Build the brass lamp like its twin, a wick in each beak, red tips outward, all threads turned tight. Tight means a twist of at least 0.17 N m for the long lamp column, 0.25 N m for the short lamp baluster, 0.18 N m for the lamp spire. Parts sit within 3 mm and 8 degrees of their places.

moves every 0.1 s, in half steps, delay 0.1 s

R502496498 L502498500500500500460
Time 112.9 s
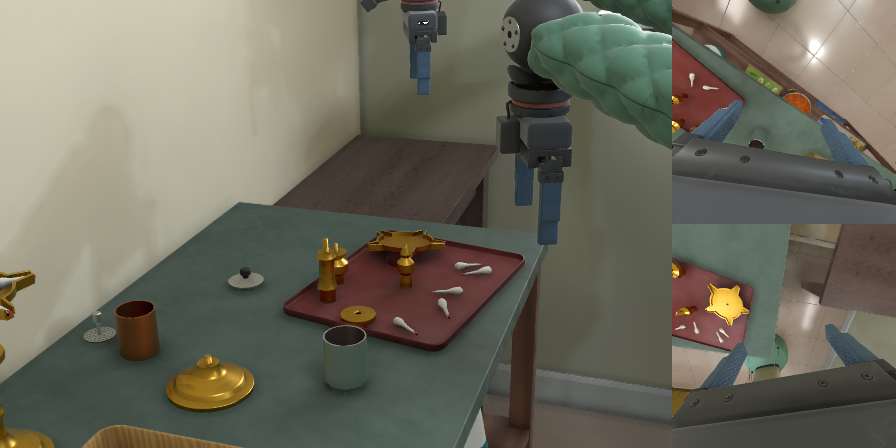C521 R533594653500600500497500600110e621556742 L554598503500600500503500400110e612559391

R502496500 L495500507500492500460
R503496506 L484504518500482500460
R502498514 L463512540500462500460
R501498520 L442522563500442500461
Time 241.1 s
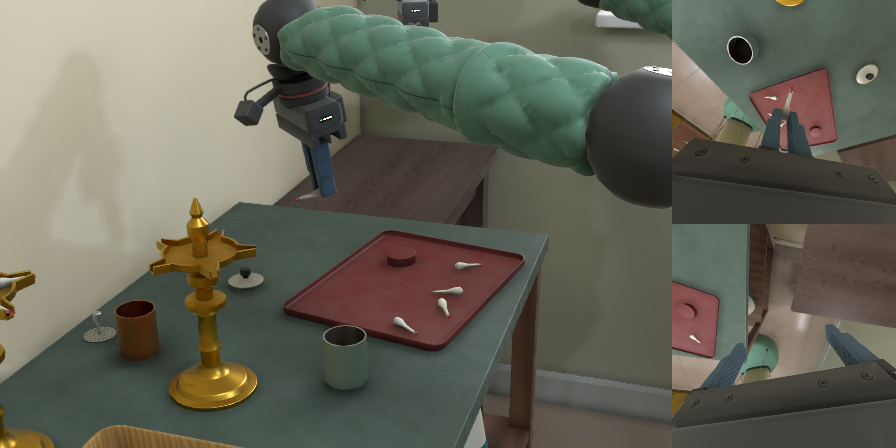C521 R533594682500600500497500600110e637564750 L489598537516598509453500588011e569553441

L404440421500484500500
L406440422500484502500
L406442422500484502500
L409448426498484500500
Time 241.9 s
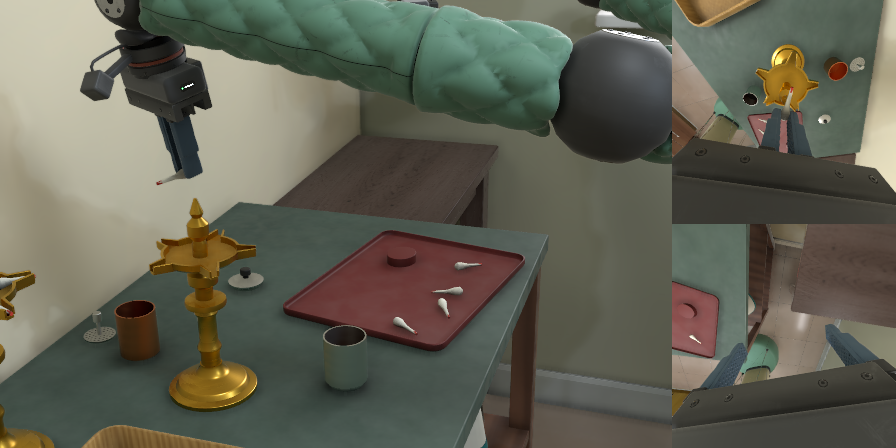C521 R532594683500600500497500600110e637564750 L452587508514598513436499576011e563550456

L490574487
L499576496498500500500
L504562499
L504546499
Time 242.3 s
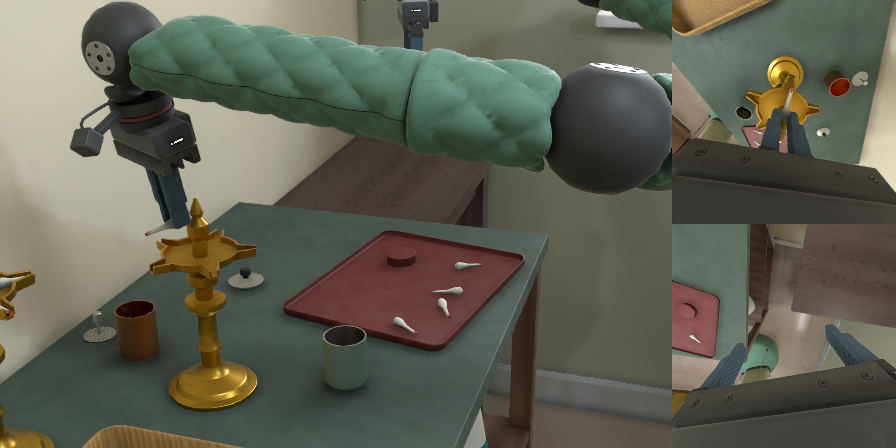C521 R533594682500600500497500600110e637564750 L451600507514598512436500576011e562557454

L502522500
hold
hold
hold
hold
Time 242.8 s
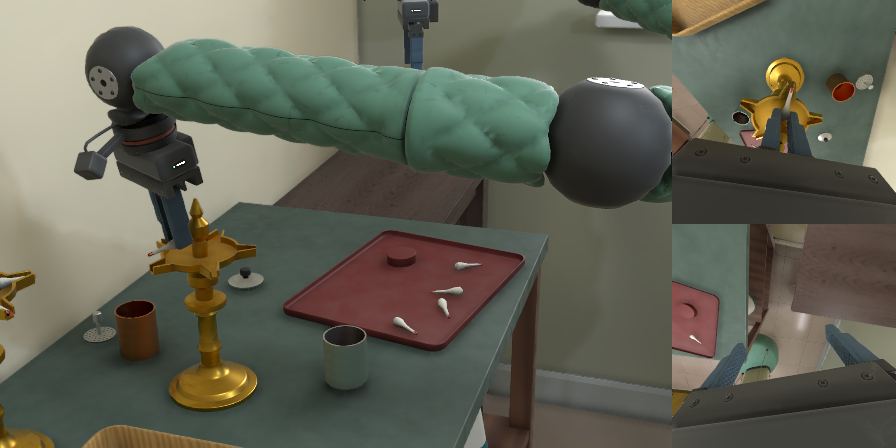C521 R533594682500600500497500600110e637564750 L451603507514598512436500576011e562558454

hold
L506498497
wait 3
L502508500500502500500
L502518500500504502500
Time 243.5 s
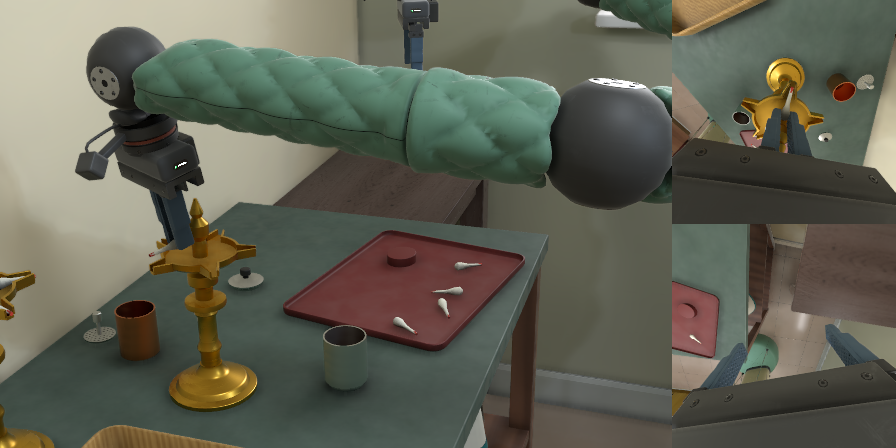C521 R533594682500600500497500600110e637564750 L452603507514598512436500577011e562559453

L502524498
L503518495
L504510497
L504500499
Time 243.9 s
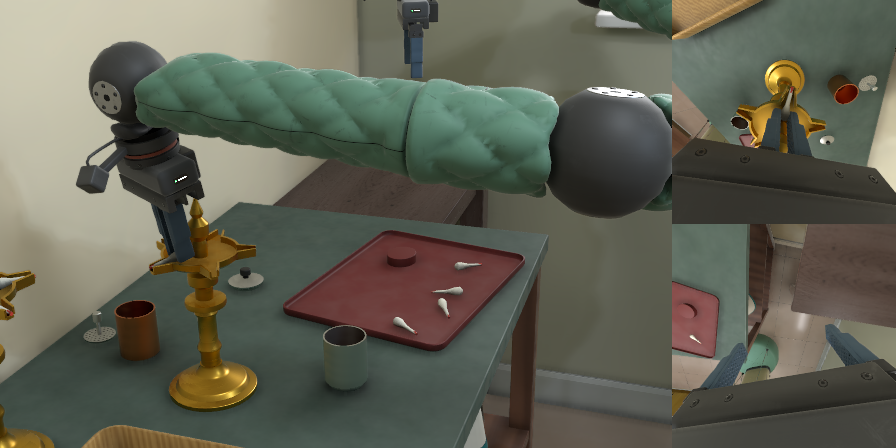C521 R533594682500600500497500600110e637564750 L451608507514598512437500578011e563561452

hold
hold
L502496498500500500508
hold
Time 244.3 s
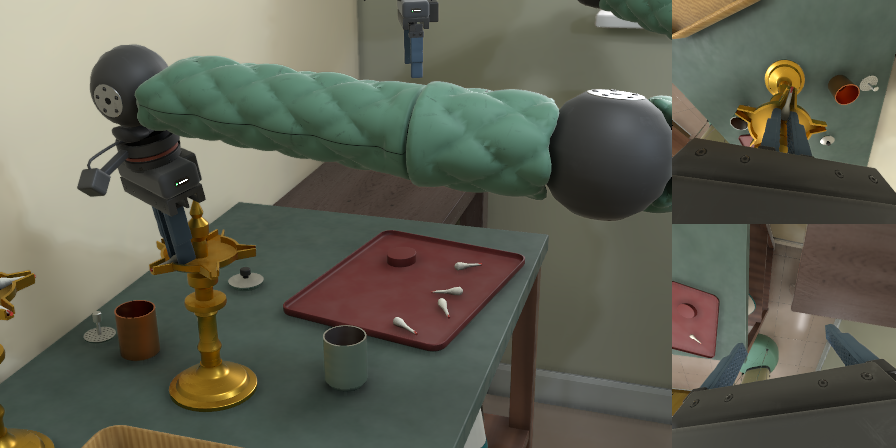C521 R533594683500600500497500600110e637564750 L452608507514598511437500578011e562561453

hold
hold
L504494497
L504480497
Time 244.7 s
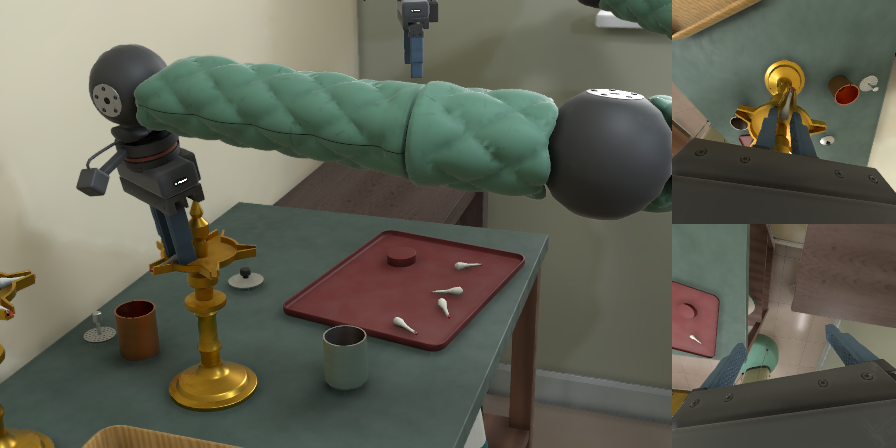C521 R533594682500600500497500600110e637564750 L451608507514598511437500578019e562561453

L504456499
L504420499
L508392501500500500503
L522394511500504500500
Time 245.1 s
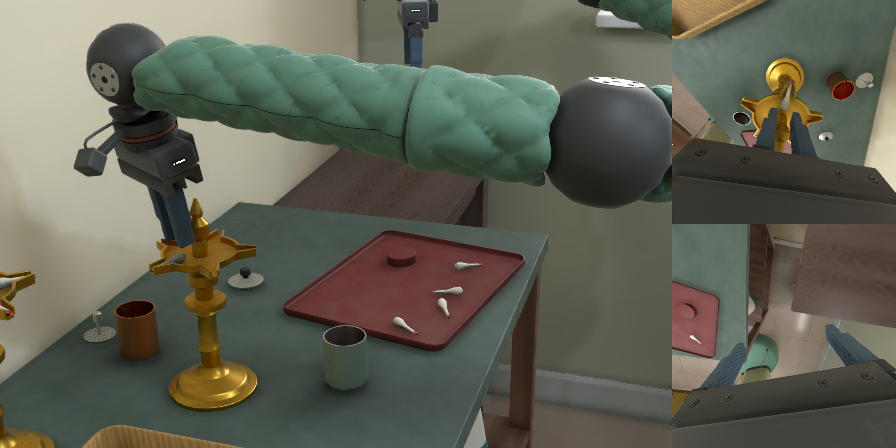C521 R533594682500600500497500600110e637564750 L451597507514598512437500578019e563554455

L540420523500510500500e502464516
L562472538500518502500
L582516551500522502500
L591550560500524500500
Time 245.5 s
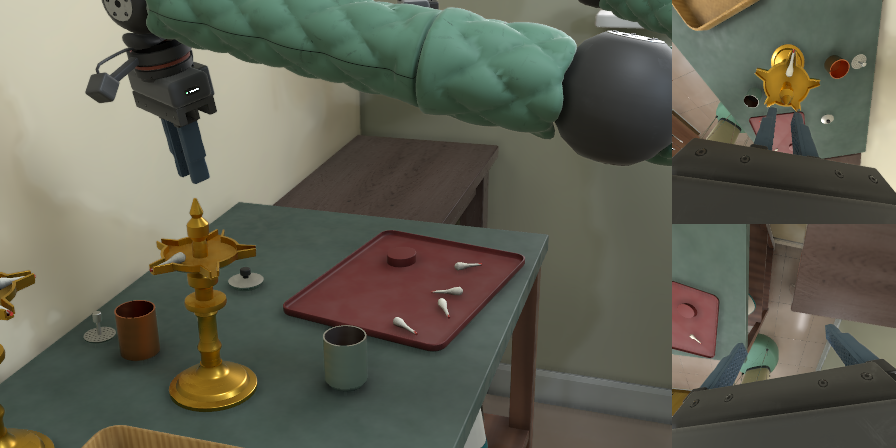C521 R533594683500600500497500600110e637563750 L461585514514599510444499583022e567549448

L596562565500526500500
L596568565500526500500
L598570567500526500500
L594568563500526500500
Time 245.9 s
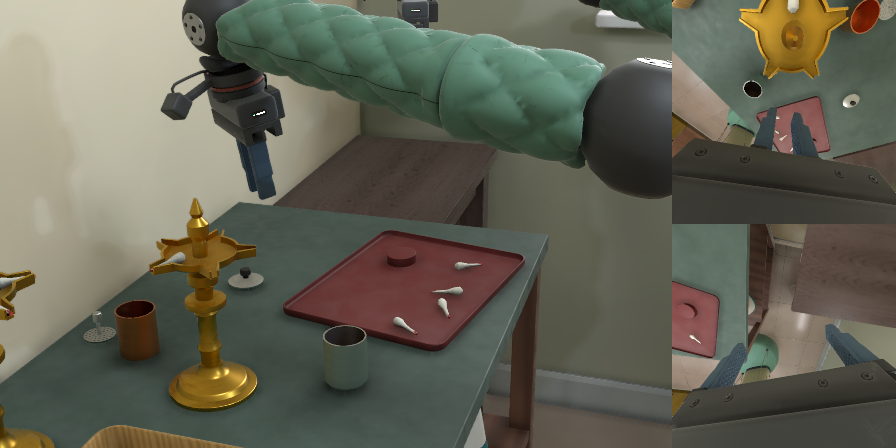C521 R533594682500600500497500600110e637563750 L480598527514599507460500592022e569554440

L596570565500528500500
L594568561502526500500e492534503
L598570565502526498500e490528512
L596568565500526498500e486534516
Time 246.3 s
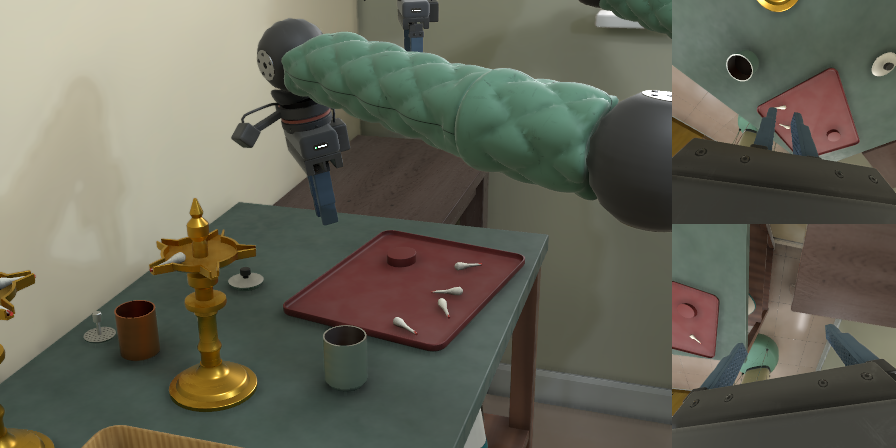C521 R533594682500600500497500600110e637564750 L499612540515599504478500598022e570559438

L596568565500526500500e483540521
L594566563500526500500e483536523
L596566563502526498500e480536531
L594566563502526498500
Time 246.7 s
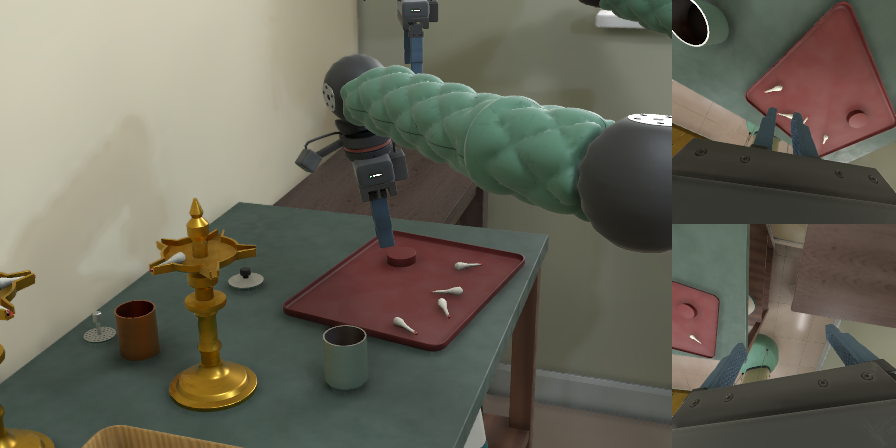C521 R533594682500600500497500600110e637563750 L521629556516599500499500600022e567565441

L592566564500524498500
L587562560500524498500
L580556553500522498500
L553544533502514500500
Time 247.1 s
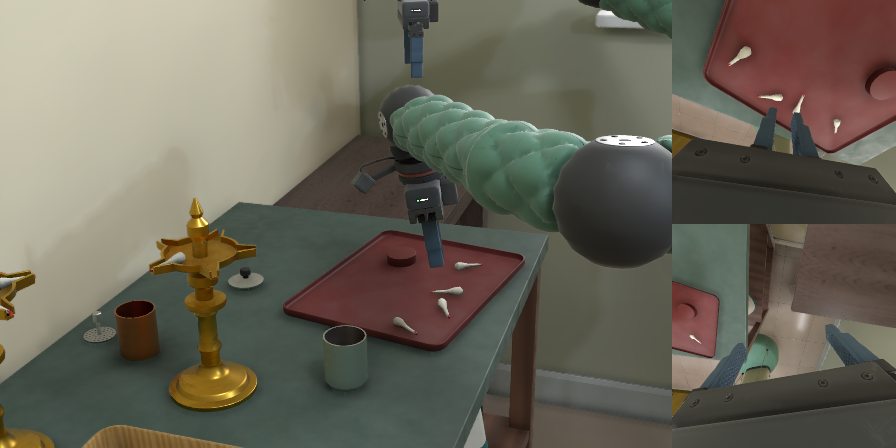C521 R533594683500600500497500600110e637563750 L537641567517599497514500599022e563572449

L531536516
L510518503
hold
hold
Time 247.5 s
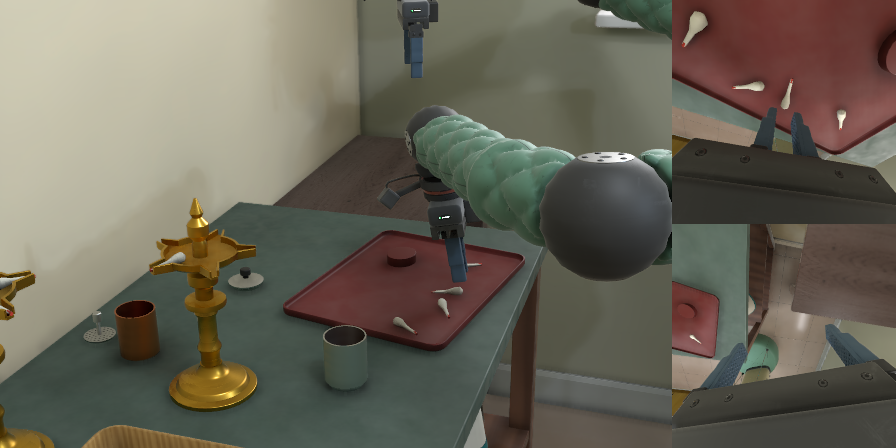C521 R533594682500600500497500600110e636563750 L542647571517599497518500598022e562575450

hold
hold
hold
L500496498
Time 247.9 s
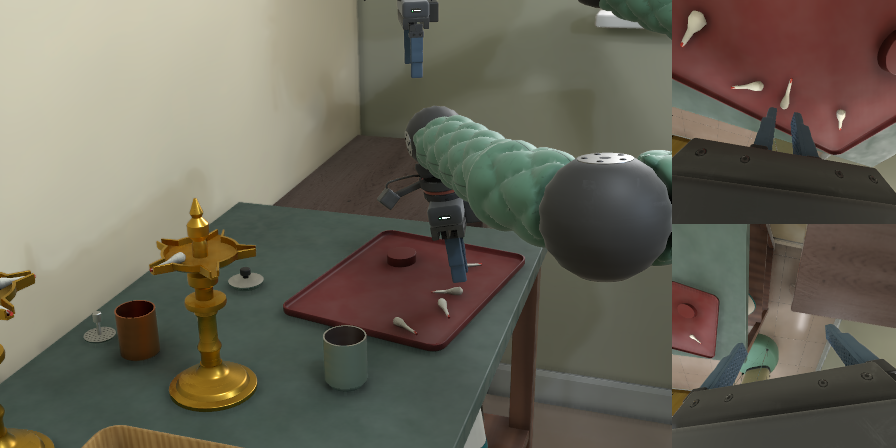C521 R533594683500600500497500600110e637563750 L542647571517599497518500598022e562575450

hold
L500498500500502500500
L502498500
L502498498500500500500
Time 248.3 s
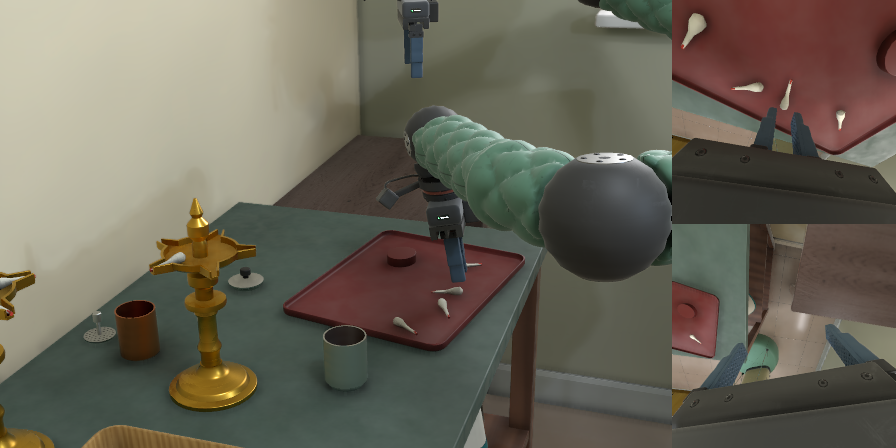C521 R533594682500600500497500600110e637563750 L542647571517599497519500598022e562575451

L502498498
L504510497500500500500
L504522497
L503530495
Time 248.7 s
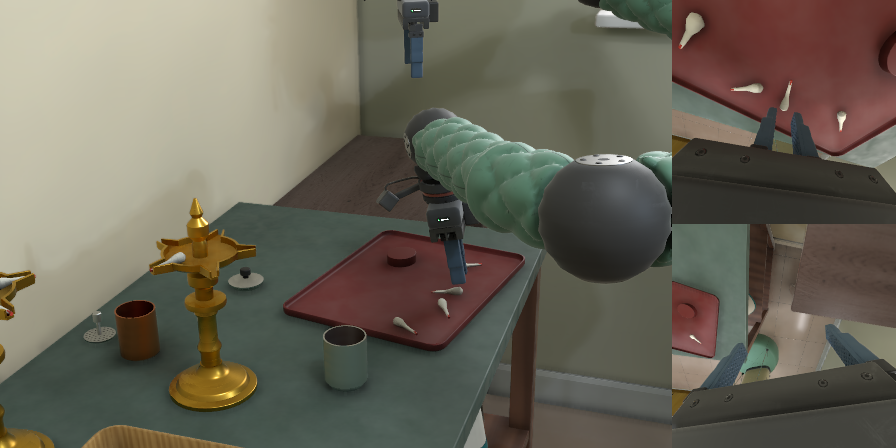C521 R533594682500600500497500600110e637563750 L542650571517598497519500598022e562577451

L502526498
L502514498
hold
L502498498
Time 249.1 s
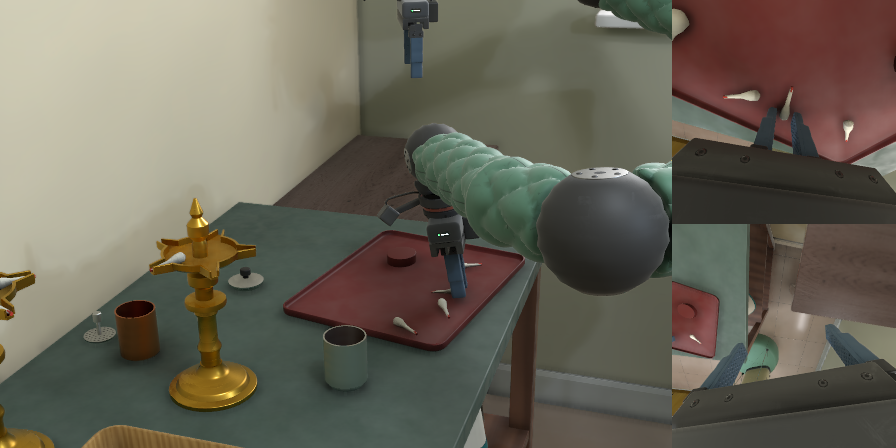C521 R533594682500600500497500600110e637563750 L542653571517598497519500598022e562579451

L502498498500500500497
hold
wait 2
L502498500500500500497
hold
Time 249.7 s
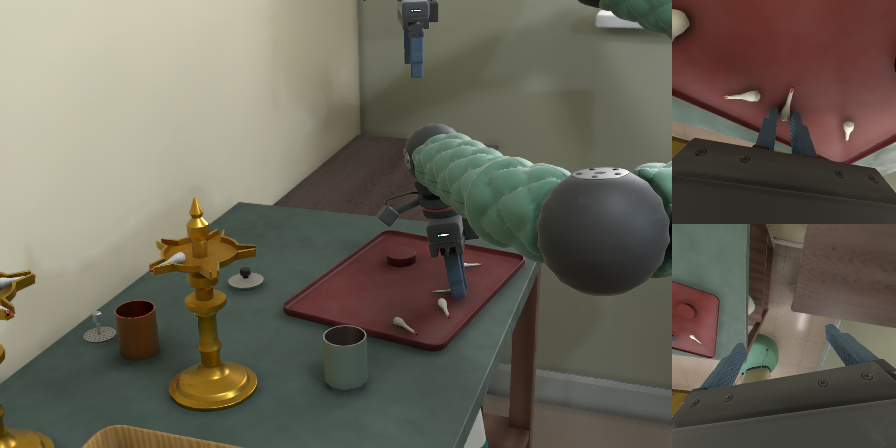C521 R533594682500600500497500600110e637563750 L542653571517598497519500598016e562579451

L502496498500500500497
hold
L502496498500500500497
hold
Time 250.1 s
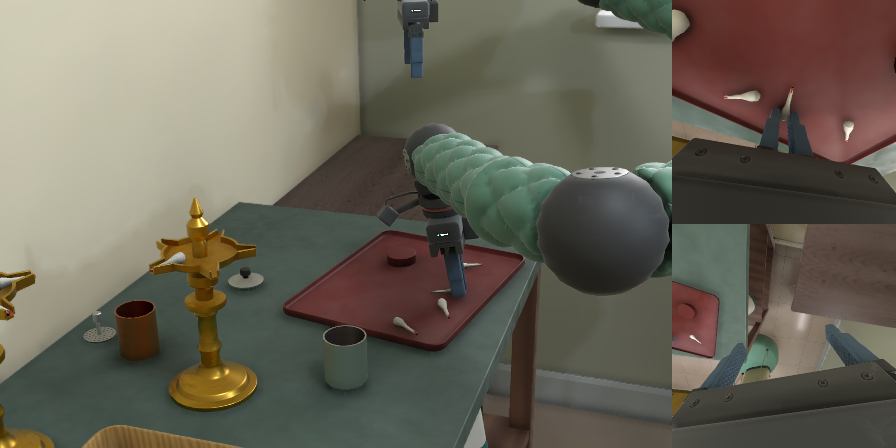C521 R533594682500600500497500600110e637563750 L542653570517598497519500598011e562579451

hold
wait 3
L502480498
L495462493500502502500e499482504
L471442480500504502500e502470498
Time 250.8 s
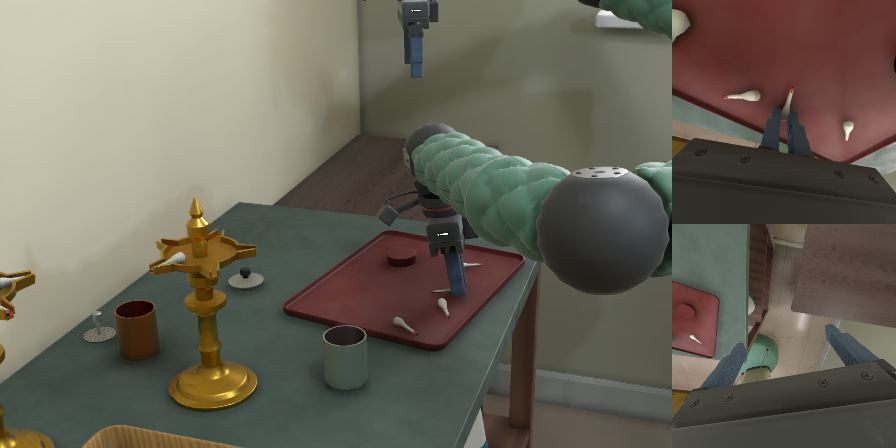C521 R533594682500600500497500600110e637563750 L542651570517598496519500598011e562577450

L444430463500506500500e505470491
L424428450500508500500e507472489
L413426444500512500500e507472489
L409428440500512500500e505474493
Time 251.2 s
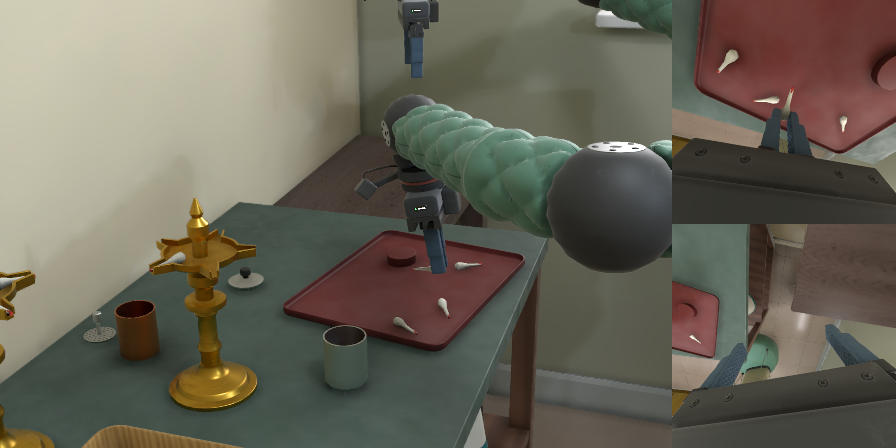C521 R533594682500600500497500600110e636563750 L529638563517599496524500597011e564569446

L409430440500510500500e504476497
L404428439500510500500e502476502
L409430442500512500500
L411428442500512502500
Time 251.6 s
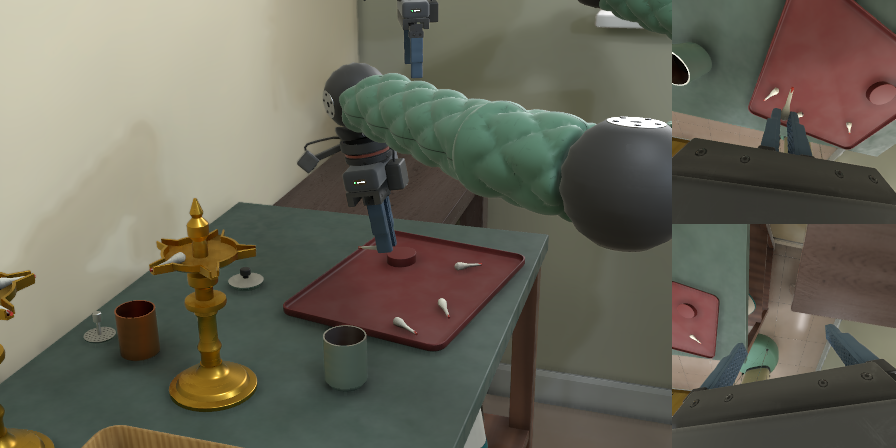C521 R533594682500600500497500600110e637563750 L509624551517598495532500595011e566563445

L411430442498510502500
L409430442498510500500
L407428440500512500500
L409430440500512500500
